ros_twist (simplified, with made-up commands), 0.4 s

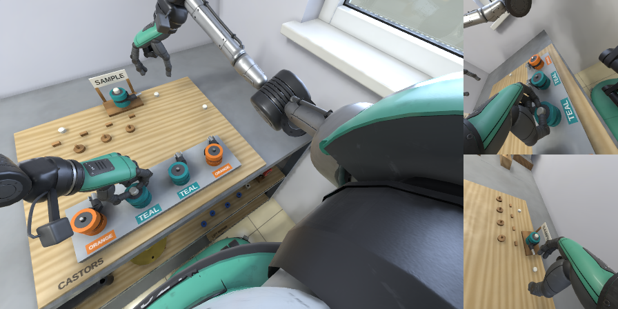R 659 -171 155, 1 0 -100, 64 77 1, 60, tips 15 9 125, 24 84 126, 6 84 125, -10 40 66, -21 39 59. L 363 25 73, 0 0 -100, -18 98 0, 7, tips 18 -31 106, 18 -62 108, 6 -43 68, -10 -41 60, -22 -40 55. Base. Camera 116 -44 498, 41 -37 -84, -57 -82 8

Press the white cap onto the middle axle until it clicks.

right_twist: {linear: {x: 0.000, y: 0.000, z: 0.000}, angular: {x: 0.00, y: 0.00, z: 0.00}}
right_gripper: {position: 0.060}
right_thumb: {thumb_x: 0.000, thumb_y: 0.000, thumb_z: 0.000}
right_index: {index_x: 0.000, index_y: 0.000, index_z: 0.000}
right_middle: {middle_x: 0.000, middle_y: 0.000, middle_z: 0.000}
right_ring: {ring_x: 0.000, ring_y: 0.000, ring_z: 0.000}
right_little: {little_x: 0.000, little_y: 0.000, little_z: 0.000}
left_twist: {linear: {x: -0.001, y: -0.001, z: 0.021}, angular: {x: 0.00, y: 0.00, z: 0.00}}
left_gripper: {position: 0.009}
left_thumb: {thumb_x: 0.000, thumb_y: 0.000, thumb_z: -0.003}
left_index: {index_x: 0.000, index_y: -0.003, index_z: -0.001}
left_middle: {middle_x: 0.000, middle_y: 0.000, middle_z: 0.007}
left_ring: {ring_x: 0.000, ring_y: 0.001, ring_z: 0.006}
left_little: {little_x: -0.001, little_y: 0.000, little_z: 0.005}
cmd_vel: {linear: {x: 0.000, y: 0.000}, angular: {z: 0.000}}
